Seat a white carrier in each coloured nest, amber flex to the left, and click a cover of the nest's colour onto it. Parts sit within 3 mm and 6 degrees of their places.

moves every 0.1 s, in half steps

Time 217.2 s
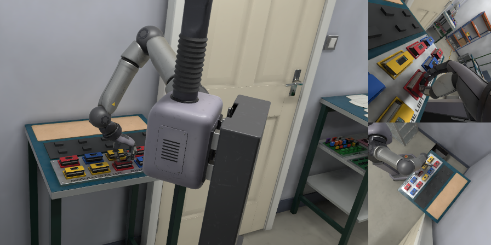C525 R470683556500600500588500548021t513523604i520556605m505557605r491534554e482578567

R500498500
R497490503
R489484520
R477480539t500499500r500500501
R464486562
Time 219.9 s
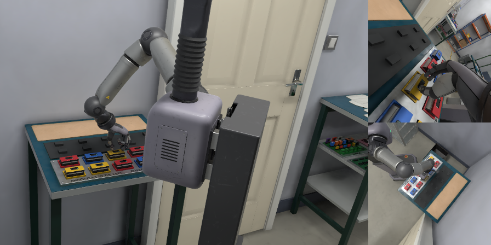C525 R463681573500600500588500548022t513522604i520557606m505557605r491534554e486579570

R578486538
R594492546
R584500542
R561502529
R531510513
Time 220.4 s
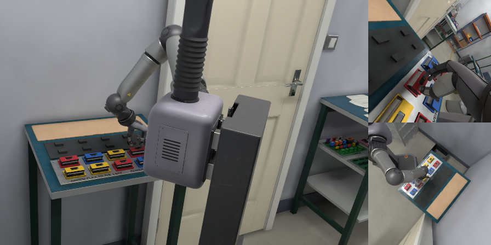C525 R479681581500600499588501548022t513522604i520557606m505557605r491534554e501576575

R512516504
R504526499
R500528500
R499528498
R500532500
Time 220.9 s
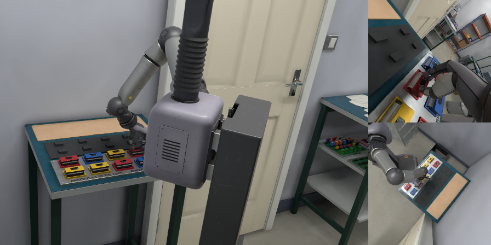C525 R480683582500600501588499548022t513522604i520557605m505556605r491534554e500578575

hold
R500528500
R500516500
R500506500
R500504500
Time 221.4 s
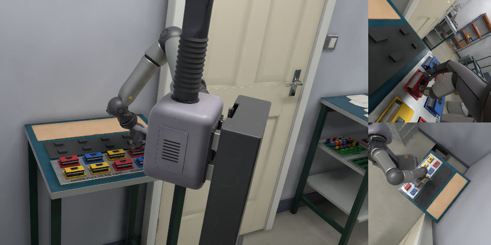C525 R480683582500600501588500548022t513522604i520556605m505557605r491534554e500578575

hold
R499504498
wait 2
R499498498
R501492493
R510484477i500501500
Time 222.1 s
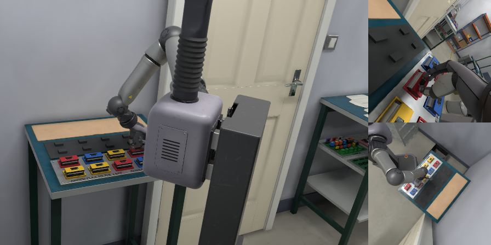C525 R481682582500600500588500548022t513522604i520557605m505557605r491534554e501578575

R522480457e516486498
R533484433
R542492421
R537498431
R527502450
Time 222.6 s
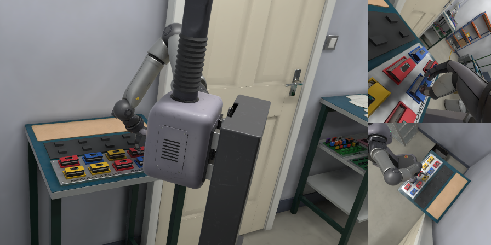C525 R488680568500600500588500548022t513522604i520557605m505557605r491534554e502575574

R513510473
R506518487
R500526496
R499528498
R499528498
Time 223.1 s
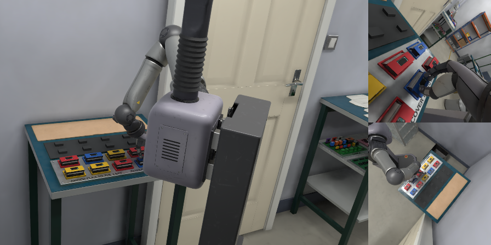C525 R489683566500600500588500548022t513522604i520557605m505557605r491534554e500577575

R500532500
hold
R498526501
R498516501
R498504501
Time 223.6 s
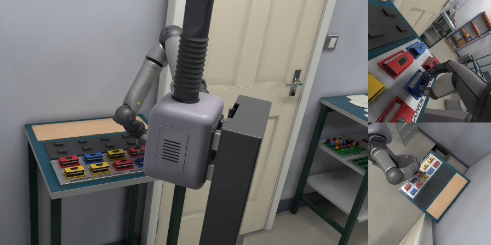C525 R489683566500600501588500548022t513522603i520558605m505556604r491534554e500577575

R498502501
hold
hold
hold
R500496500
R505490502
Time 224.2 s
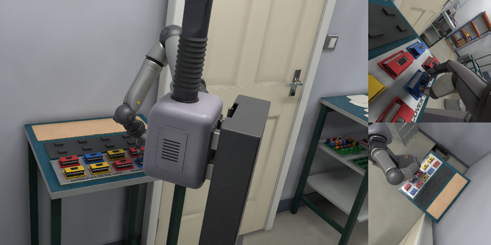C525 R489683566500600500588500548022t513522604i520557605m505557605r491534554e500577575

R525484514
R548482524
R576486539
R592492547e543456483
R584498542e512458476
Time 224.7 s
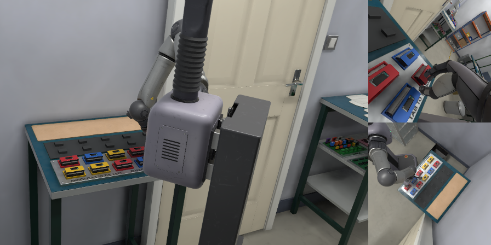C525 R502680574500600499588501548022t513522604i520557605m505557605r491534554e509571573

R562500531e486466476
R532508515e471486486
R513516506e469504497
R503526501
R500530500
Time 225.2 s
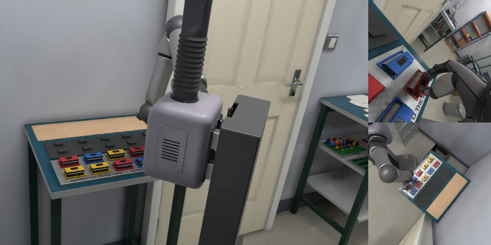C525 R508683577500600500588500548022t513522604i520557605m505556605r491534554e505568571

R499528498
R499530498
hold
R498526501
R498516501
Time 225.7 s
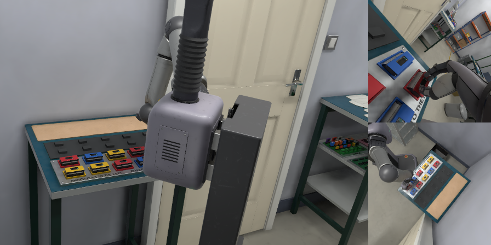C525 R508683577500600501588500548023t513522603i520557605m505556604r491534554e504569571

R498504501
R498502501
hold
hold
hold
R497498499
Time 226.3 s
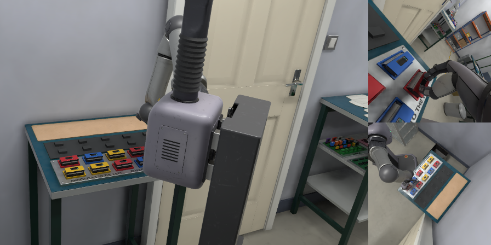C525 R508683577500600500588500548022t513522604i519557605m505557605r491534554e504568571

R495490504
R486484519
R476480538
R464486560
R459492575
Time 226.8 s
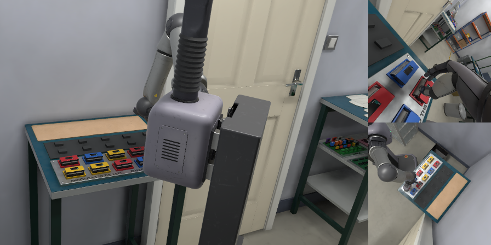C525 R504680584500600500588500548022t513522604i520557605m505557605r491534554e505566569

R462500567
R474502547
R486510523
R495516509
R500524500
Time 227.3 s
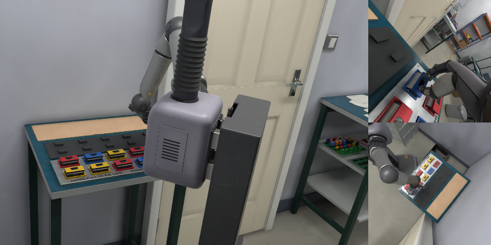C525 R499682592500600500588500548022t513522604i520557605m505557605r491534554e504569572

R499528498
R499528498
R499532498
hold
R499528498
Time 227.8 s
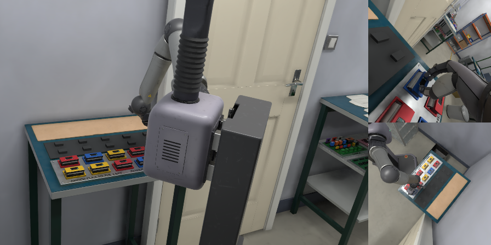C525 R499683592500600501588499548023t513522603i520558605m505557604r491534554e504571573

R500516500
R500506500
R499504498
R499504498
hold
hold
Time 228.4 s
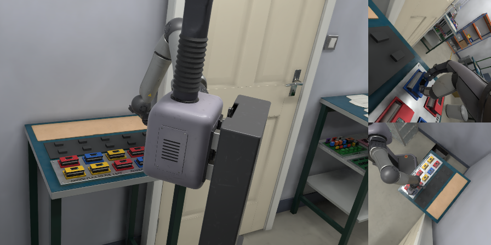C525 R499683592500600500588500548022t513522604i520557605m505557605r491534554e504570572

R496492495500504500500
R488480492500510500500t500496501i500505501m500505501
R467458481500528500500t500487501i500512501m500513501r500500501
R444440467500548500500t500482500i500517500m500518500
R422428456500564500500t500485500
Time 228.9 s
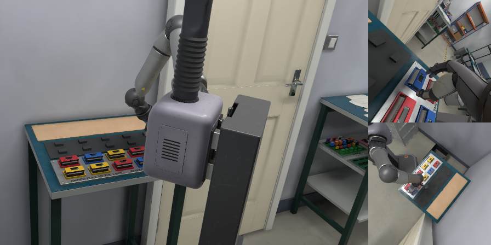C525 R493676589500600500595500531049t513509605i520571606m505571605r491534555e504567571

R416428452500570500500
R431440461500558500500m500503500
R454454471498540501500i500501500
R479472485498520501500
R493486492
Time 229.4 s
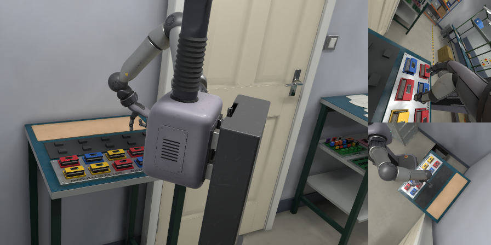C525 R482665583500600500600500498060t513503605i520575605m505576605r491534555e504565569

hold
hold
hold
hold
hold
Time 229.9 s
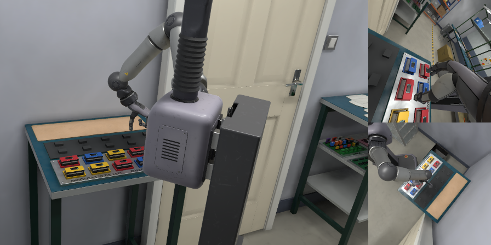C525 R482665583500600500600500498060t513503605i520575605m505576605r491534555e504565569

hold
hold
hold
hold
hold
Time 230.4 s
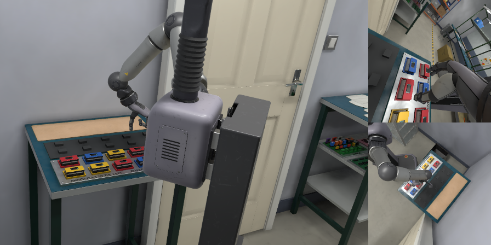C525 R482665583500600500600500498060t513503605i520575605m505576605r491534555e504565569

done
